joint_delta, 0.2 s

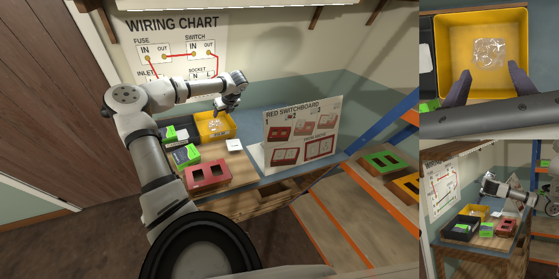R joints -31 109 95 99 97 81 -89, 818 -135 163, 40 14 -91, 34 -94 0, 60. Torso joints 660. Base. Camera 248 -9 601, 67 -8 -74, -12 -99 0

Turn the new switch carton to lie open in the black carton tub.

R498502497500496500507500
